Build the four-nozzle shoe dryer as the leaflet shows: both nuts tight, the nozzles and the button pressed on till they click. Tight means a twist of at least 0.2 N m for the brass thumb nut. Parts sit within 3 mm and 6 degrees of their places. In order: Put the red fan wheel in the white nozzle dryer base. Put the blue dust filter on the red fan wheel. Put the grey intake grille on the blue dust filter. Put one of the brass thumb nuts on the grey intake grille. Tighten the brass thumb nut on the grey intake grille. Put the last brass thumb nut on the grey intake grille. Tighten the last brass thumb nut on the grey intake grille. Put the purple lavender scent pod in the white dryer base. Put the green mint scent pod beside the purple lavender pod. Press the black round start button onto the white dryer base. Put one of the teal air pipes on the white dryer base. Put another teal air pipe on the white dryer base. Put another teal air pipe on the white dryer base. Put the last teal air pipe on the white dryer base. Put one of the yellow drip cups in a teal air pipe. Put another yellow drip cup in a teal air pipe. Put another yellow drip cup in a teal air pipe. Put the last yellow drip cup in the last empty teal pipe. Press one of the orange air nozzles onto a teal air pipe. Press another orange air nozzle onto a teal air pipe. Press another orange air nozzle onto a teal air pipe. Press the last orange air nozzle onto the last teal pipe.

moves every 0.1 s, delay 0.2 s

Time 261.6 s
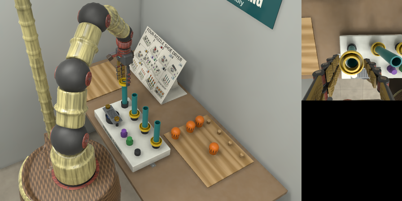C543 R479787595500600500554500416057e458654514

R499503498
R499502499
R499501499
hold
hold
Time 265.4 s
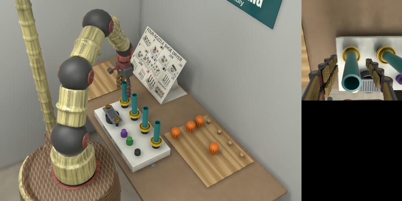C543 R479800595501600500554500416066e458658517

R507466498
R517480495
R533494490499500500500
R546502486
R554509483
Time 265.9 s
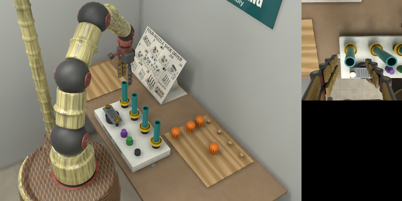C543 R483783594500600501554501416061e460652511

R556511483
R556513483
R555514483
R554515483
R555516484
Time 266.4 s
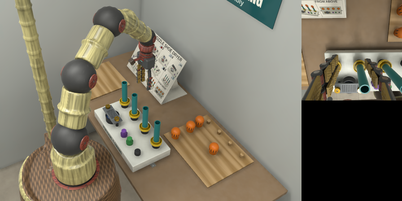C543 R511789587499600500554500416061e475657511

R555517484
R555518484
R554519484
R554519484
R553520484
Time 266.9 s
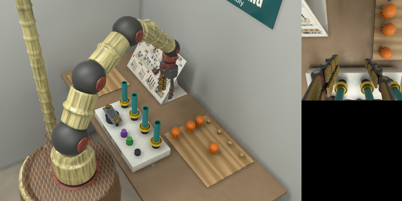C543 R540798581499600500554500416061e491668512

R553521484
R552523485
R551524485
R547526486
R542526488
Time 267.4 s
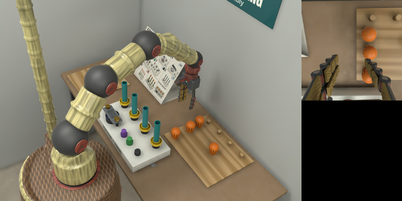C543 R565808575499600500554500416061e505680511

R527523491
R514516496
R504507499
R500501499
hold
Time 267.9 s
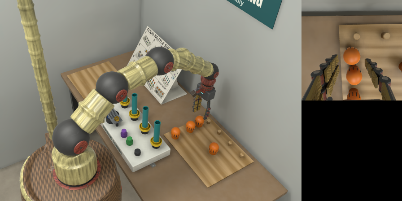C543 R583821571499600500554500416061e516696511

hold
hold
R499504499
R498512500
R497522499
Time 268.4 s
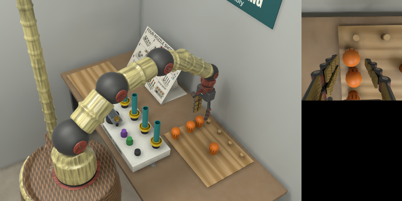C543 R583822571500600500554500416061e516696511

R498527499
R499524498
R500517499501500500479
R499507499
R499502498
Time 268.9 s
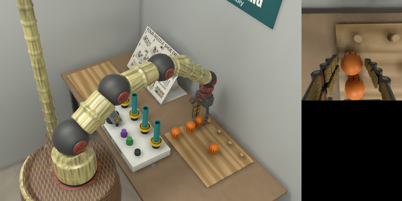C543 R583834571500600499554500416061e517704513

hold
hold
hold
hold
hold
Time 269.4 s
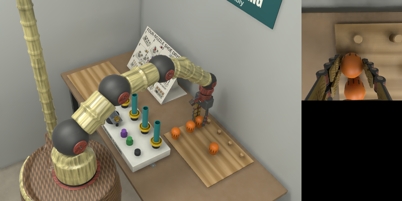C543 R583835571500600500554500416049e518705513

R499499499
hold
hold
R499492499
R499483499
R499466499
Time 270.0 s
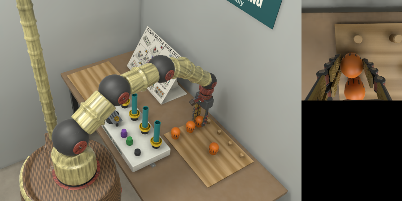C543 R583835570500600500554500416048e518705513

R498454498
R496446499
R491448499
R478452500
R464457500
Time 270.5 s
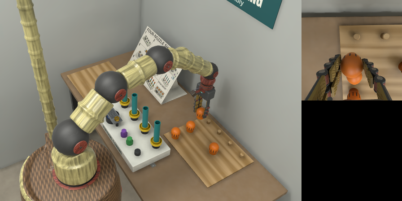C543 R582814571500600501554500416048e514690510

R453461501
R449465501
R447469501
R446472501
R445473501
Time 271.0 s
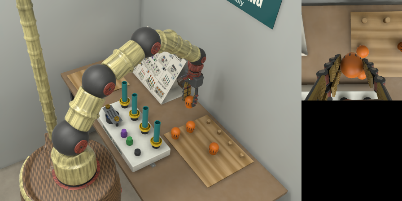C543 R560796571501600501554500416048e499668506

R444474501
R443476501
R443478502
R443480502
R442481502
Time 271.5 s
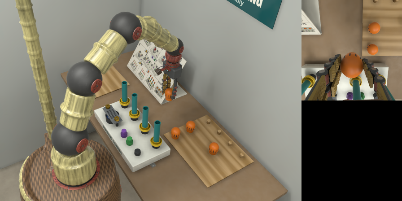C543 R532784571501600501554500416048e481653501

R441483501
R441486501
R443491501
R449496501
R464503501
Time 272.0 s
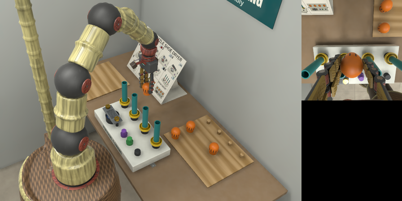C543 R503777571501600501554500416048e466643496

R480507500
R492506499
R497502499500500500500
hold
hold
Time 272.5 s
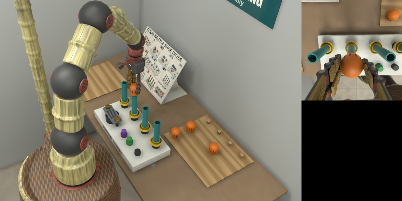C543 R493780571500600500554500416048e462643497

hold
R499501499
R500504500
R499506499
R499506499
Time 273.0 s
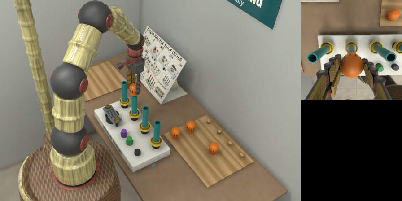C543 R493781571500600500554500416048e462643497

R499506498
R499506499
R499506499
R499508498
R499510498
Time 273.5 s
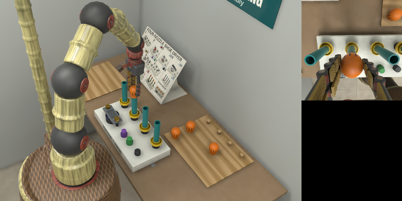C543 R493784571500600500554500416048e462645499

R499511498
R499514498
R499515497
R499512497
hold
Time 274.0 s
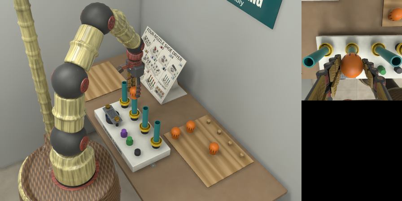C543 R493786572500600501554500416048e463646500

hold
R498505496
R497500496499500501512
R497499496
hold
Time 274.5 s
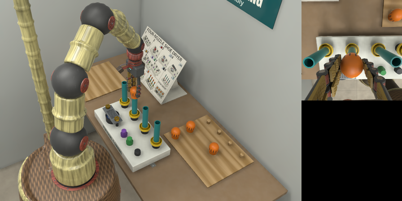C543 R493786572501600501554500416048e463646500

hold
R499497497
hold
R500497499
R500492499
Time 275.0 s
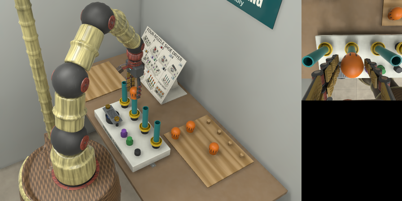C543 R493786571500600500554500416060e463646500

R499483499
R499468499
R500457498
R506454496
R513462492
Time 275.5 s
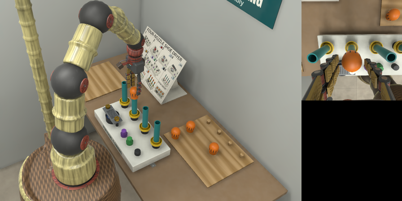C543 R493775571500600500554500416060e461641495

R526481488
R536501483
R542519480
R542528479
R540535479
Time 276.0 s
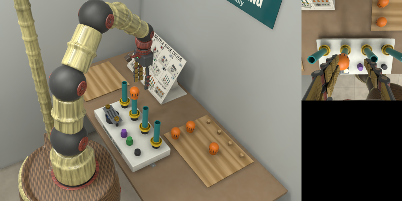C543 R507769566499600500554500416060e466639490

R539537480
R537539481
R536541481
R535543481
R534544482
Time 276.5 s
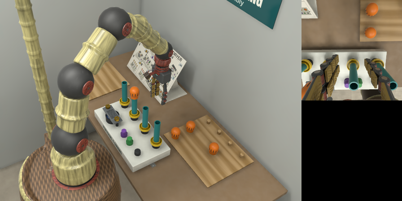C543 R526786558499600500554500416060e477647494

R533544484
R531545484
R527545486501500499500
R521542488
R514532492
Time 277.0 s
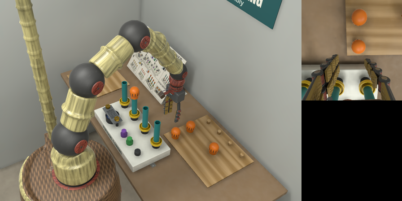C543 R545811550499600500554500416060e495664500

R507520496
R501509498
R499502498
hold
hold
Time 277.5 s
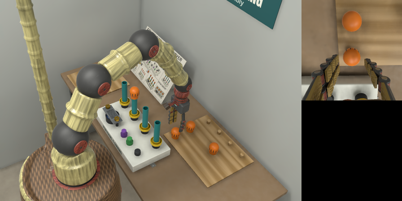C543 R549822548500600500554500416060e500671502

hold
R500505500
R500512500
R499523499
R499527499
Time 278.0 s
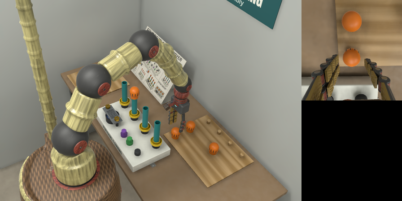C543 R549823548500600500554500416060e501672502

R498525498
R500516499500500499481
R499508499
hold
R499499499501500500500
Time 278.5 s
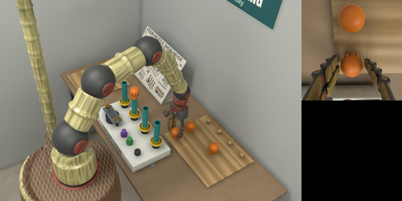C543 R549835549500600500554500416060e504680505

hold
hold
R500498499
hold
hold
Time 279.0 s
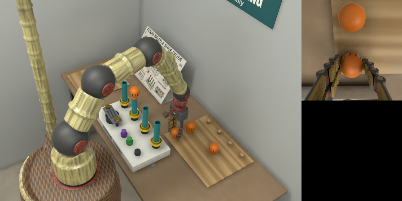C543 R549835548500600500554500416049e504681505

hold
R499492499
R499484499
R499470499
R498459497
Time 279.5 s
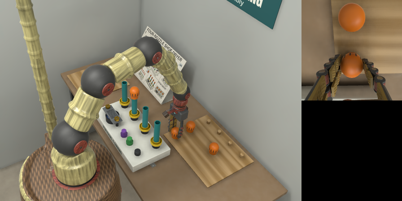C543 R549834549500600500554500416048e504680505

R497448496
R494445494
R490444492
R487445489
R483446486
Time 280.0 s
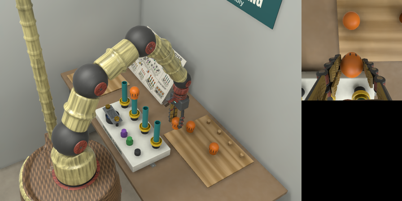C543 R547812547501600501554500416048e498666499

R480448483
R476452479
R472455476
R468461472
R465468470
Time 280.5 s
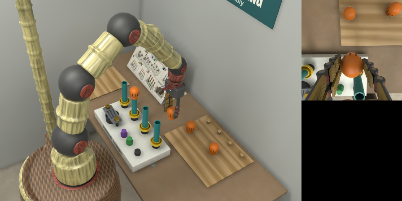C543 R537785537501600501554500416048e481644483

R465482471
R469494474
R479505483
R490510491
R496508497
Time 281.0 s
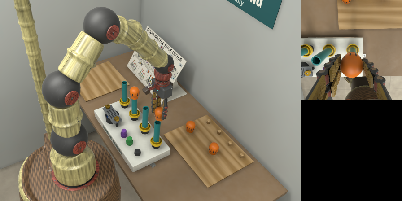C543 R522778524501600501554500416048e469635472

R499503498
hold
hold
hold
R499498499
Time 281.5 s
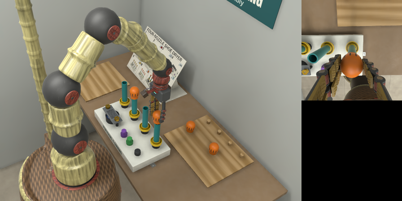C543 R522780524500600500554500416048e469636473

hold
R500501499
R500504498
R500506498
R500506498
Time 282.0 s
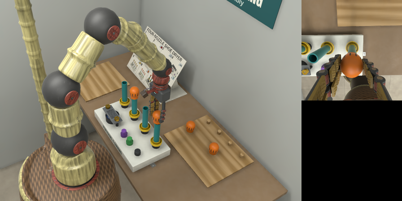C543 R522781524500600500554500416048e470636473

R499506499
R499506499
R499506499
R499508498
R499510498
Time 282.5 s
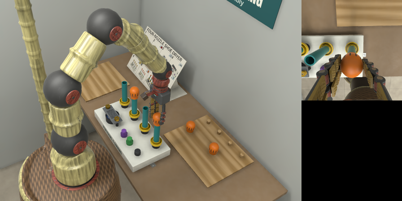C543 R522784524500600500554500416048e471637474

R499511498
R498514498
R498516498
R498514498
R497511497500500500490
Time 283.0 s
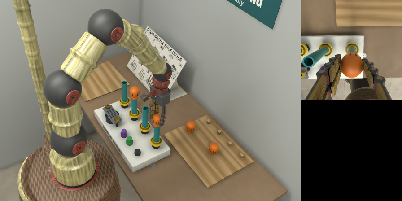C543 R522786524500600501554500416048e473639476

hold
hold
hold
hold
hold
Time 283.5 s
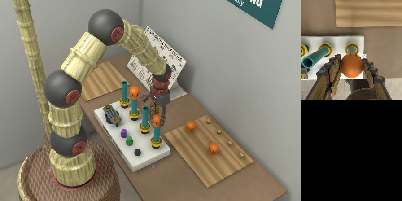C543 R522786524501600501554500416048e473639476

hold
R497505497
R497500497500500501512
R497499497
hold
hold
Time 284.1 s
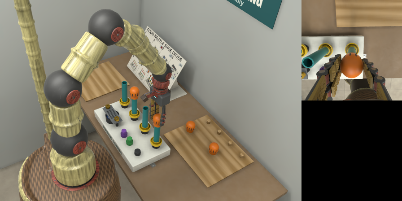C543 R522786524500600500554500416048e472638475

R498498498500500500500
hold
R500497499
R500492499
R500484499
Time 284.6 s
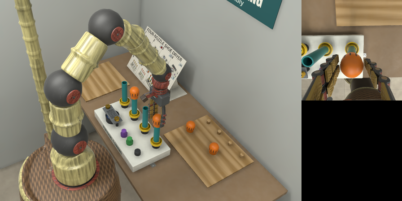C543 R522786524500600500554500416060e472638475

R499471499
R500462498
R506462498
R514470498
R530486499
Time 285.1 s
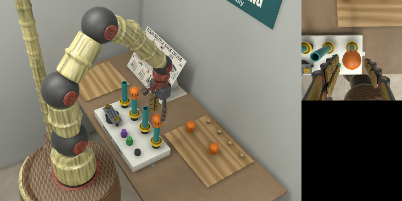C543 R522773524500600501554500416060e466633469

R544500498
R552512497
R553517497
R551522496
R549524496
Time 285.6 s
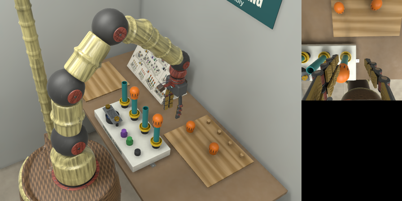C543 R544773524499600500554501416060e479638474

R548527496
R548529497
R547531497
R546532497
R544535497
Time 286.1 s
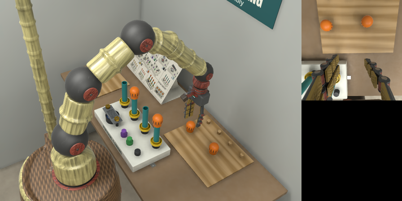C543 R566786524499600500554500416060e496649479

R542537497
R539540498
R537541498
R529543498
R522541498
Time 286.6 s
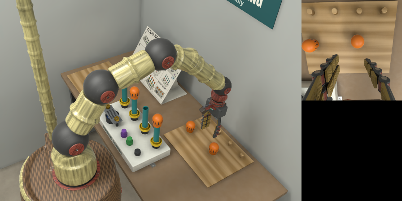C543 R590807524499600500554500416060e518672485

R512531498
R505519499
R500508500
hold
hold
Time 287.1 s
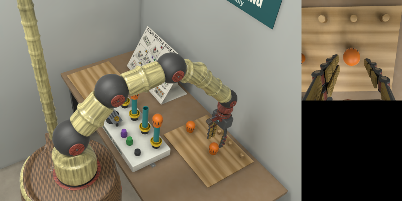C543 R596822523500600500554500416060e524684487

hold
hold
R500505498
R499512498
R499522498
R499527499
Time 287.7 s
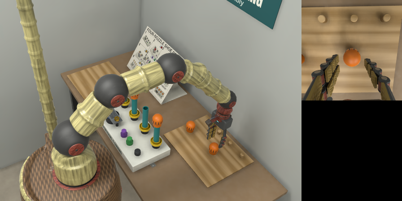C543 R596823524500600500554500416060e525686487

R499525499
R499518499500500500481
R499507499
R498502498
hold
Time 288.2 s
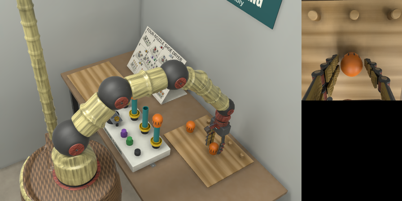C543 R597835524500600500554500416060e528694488

hold
hold
hold
hold
hold
